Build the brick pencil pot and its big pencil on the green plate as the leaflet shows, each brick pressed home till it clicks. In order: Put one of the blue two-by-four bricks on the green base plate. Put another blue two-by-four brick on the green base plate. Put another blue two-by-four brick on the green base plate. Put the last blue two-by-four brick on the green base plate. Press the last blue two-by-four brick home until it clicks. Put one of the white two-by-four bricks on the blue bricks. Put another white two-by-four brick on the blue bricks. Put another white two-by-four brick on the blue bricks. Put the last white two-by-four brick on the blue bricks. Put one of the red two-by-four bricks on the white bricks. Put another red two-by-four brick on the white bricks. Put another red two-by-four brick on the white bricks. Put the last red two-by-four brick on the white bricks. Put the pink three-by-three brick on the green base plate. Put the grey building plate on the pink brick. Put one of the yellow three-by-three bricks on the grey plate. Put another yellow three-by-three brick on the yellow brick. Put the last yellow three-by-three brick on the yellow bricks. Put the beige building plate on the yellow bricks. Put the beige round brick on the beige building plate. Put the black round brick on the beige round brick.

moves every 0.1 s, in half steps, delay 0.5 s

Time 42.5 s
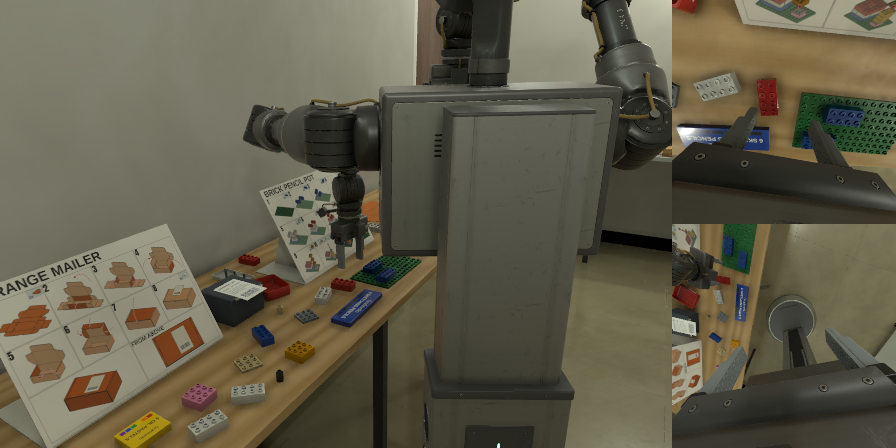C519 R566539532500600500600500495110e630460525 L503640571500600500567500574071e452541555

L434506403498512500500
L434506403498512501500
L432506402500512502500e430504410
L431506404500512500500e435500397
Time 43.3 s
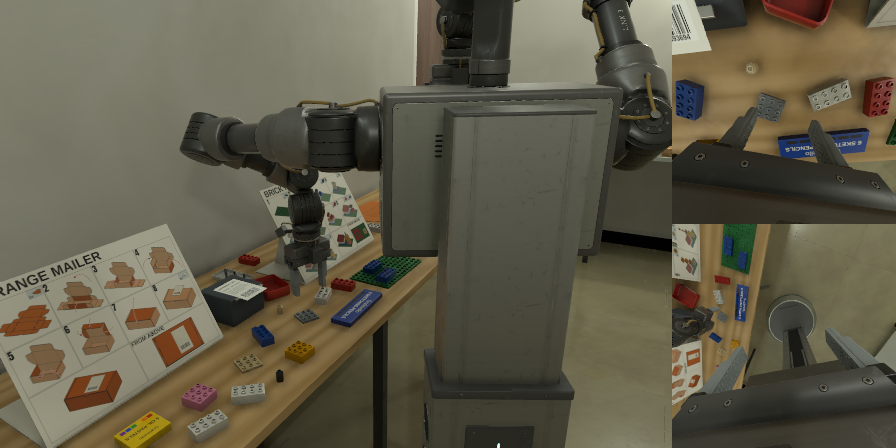C519 R566539532500600500600500495110e630460525 L475642532500600500579500561071e421543527

L457512440500508500500
L474510463
hold
hold
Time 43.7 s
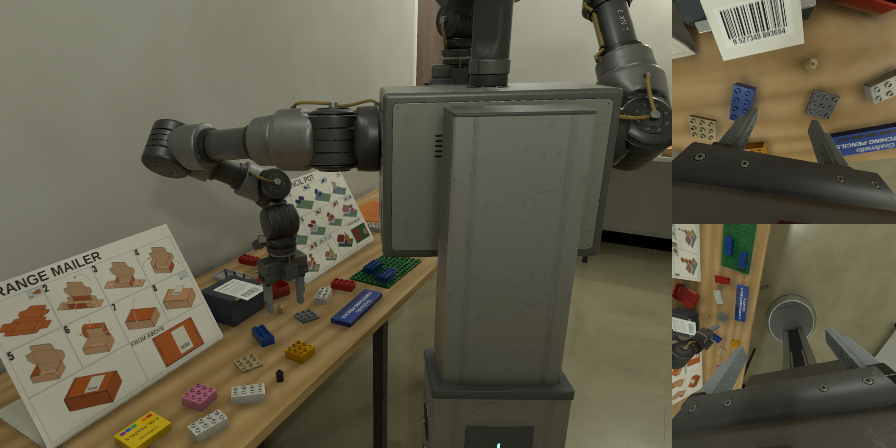C519 R566539532500600500600500495110e630460525 L462644513500600500584500554071e409544501

hold
L500500500
L500502500500500502468
L500512500
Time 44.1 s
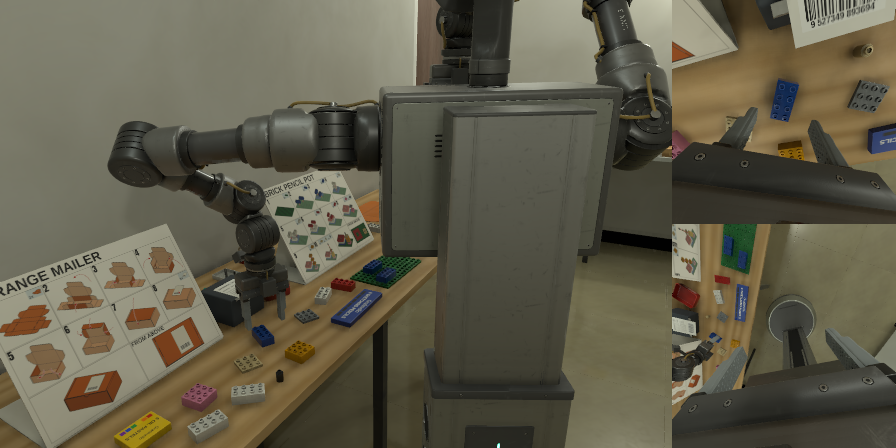C519 R566539532500600500600500495110e630460525 L455646504500600500586500551071e405542487

L500524502
L500530502
L500530502500502500500
L500532500
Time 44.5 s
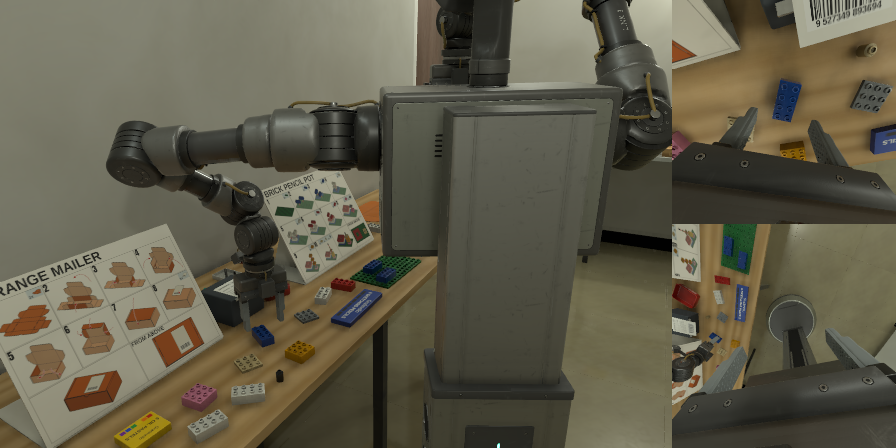C519 R566539532500600500600500495110e630460525 L455646505500600500586500551071e406542488

L500530500
L500518500
hold
hold
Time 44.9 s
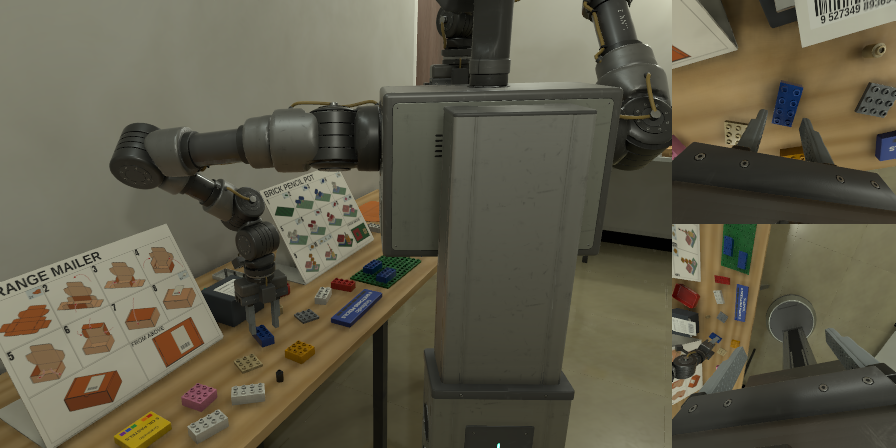C519 R566539532500600500600500495110e630460525 L455651505499600500586501551039e406544491

L500500498
hold
hold
L500500500500500500461
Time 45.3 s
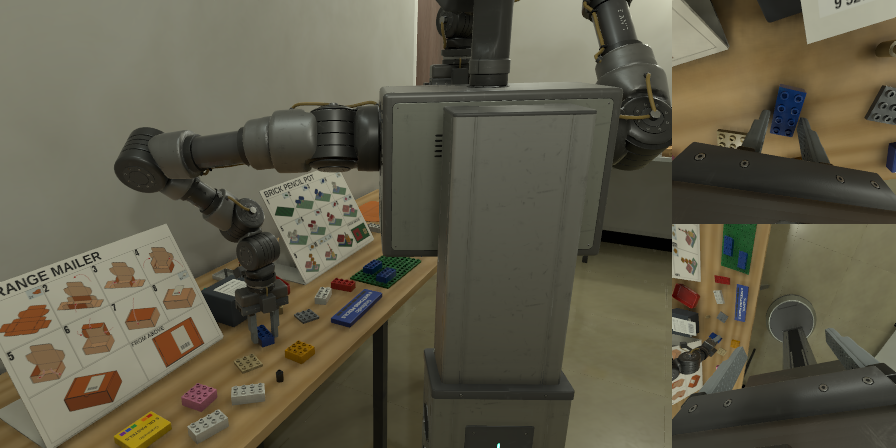C519 R566539532500600500600500495110e630460525 L455655505499600500586501551039e407546493

hold
hold
hold
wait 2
L500486500
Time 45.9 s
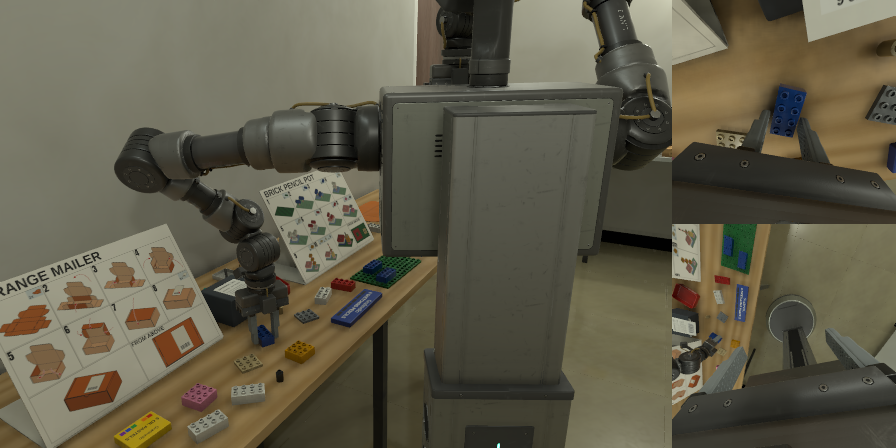C519 R566539532500600500600500495110e630460525 L455656505500600500586500551039e407546493

L500462500
L508440508500496498500
L519428521500492500500
L537438542498488500500
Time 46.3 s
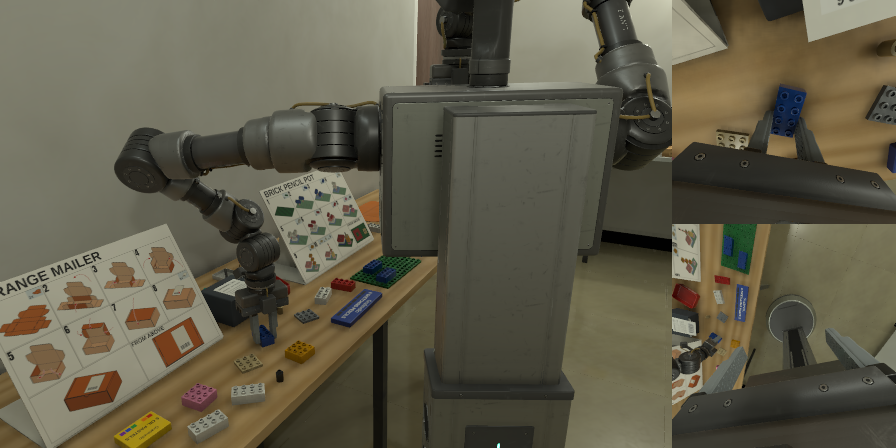C519 R566539532500600500600500495110e630460525 L455655505500600500586501551030e407546493

L557464570498488501500
L571488588500486502500
L577498596500486502500
L579502594500486500500
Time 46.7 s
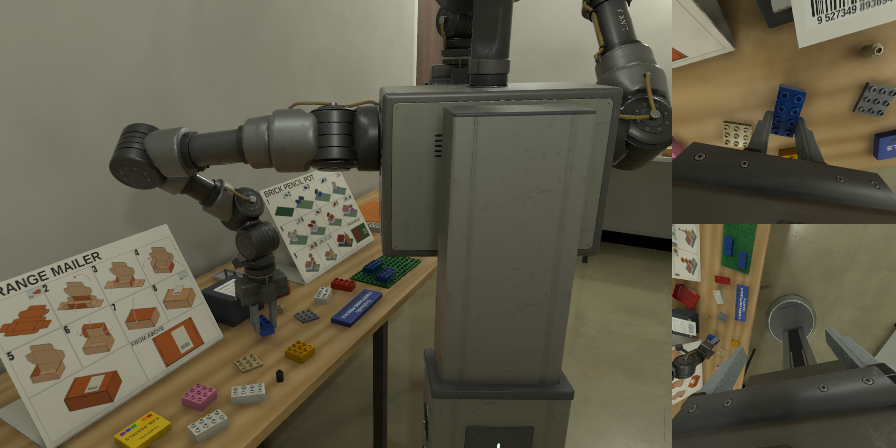C519 R566539531500600500600500495110e630460525 L458643507500600500584500554030e406543490

L580502592500486500500
L578502590500486500500
L578502592502486500500
L577504594502486499500
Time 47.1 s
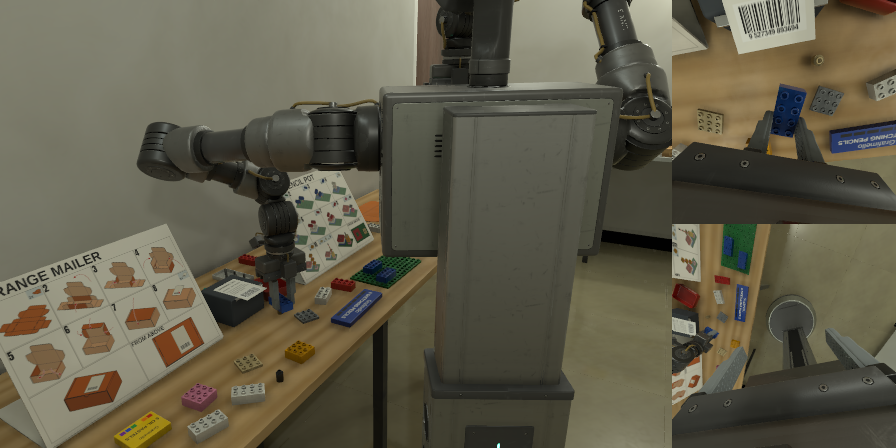C519 R566539532500600500600500495110e630460525 L470641522500600499580501561030e415546516

L578504592500486498500
L578506592500486500500e582498568
L578506592500486500500e587500563
L576506591502486500500e585502555
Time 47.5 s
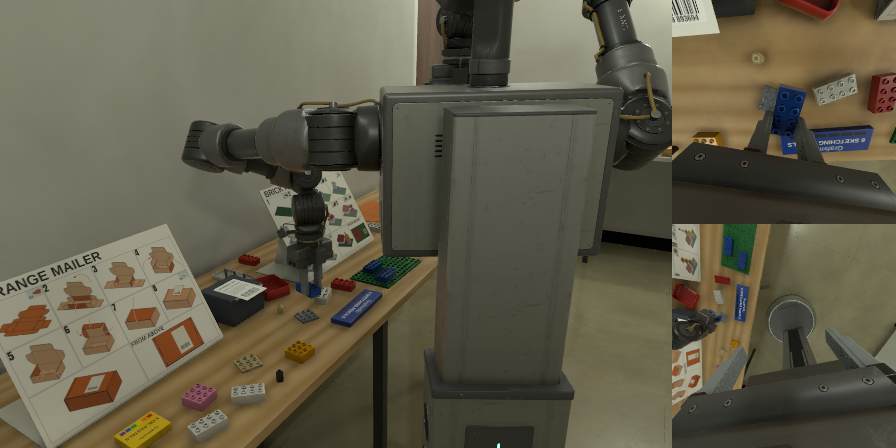C519 R566539532500600500600500495110e630460525 L486641541500600499573501568030e431547538

L578506592502486500500e585504548
L576508589502488500500e586506542
L573510586500488498500e584508536
L562514573500488498500e574510527
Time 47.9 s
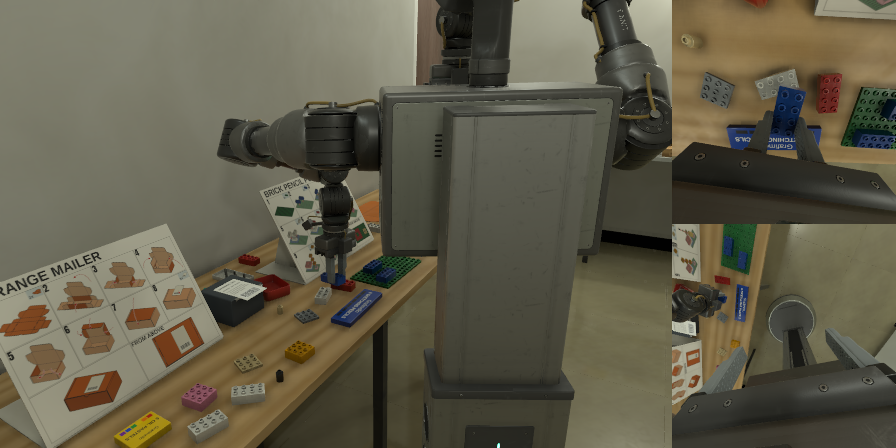C519 R566539532500600500600500495110e630460525 L501643560500600499566501575030e447548552

L545514557502492500500
L529512534502494500500
L513506516
hold
